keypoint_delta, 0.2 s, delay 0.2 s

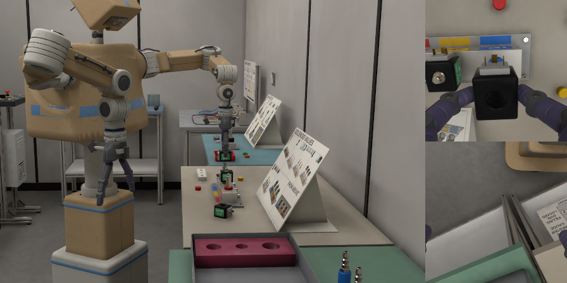R -259 409 1376, 0 100 0, 43 0 90, 126, tips 0 -74 146, 0 74 147. L 53 421 1996, 0 100 0, -7 0 100, 36, tips 0 26 146, 0 -26 146. Base. Camera 1426, 0 19 98, 100 -1 0

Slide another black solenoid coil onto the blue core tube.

R500500500500500500500500500 L503520498495499489492500519t500478492i500532487 B500500500
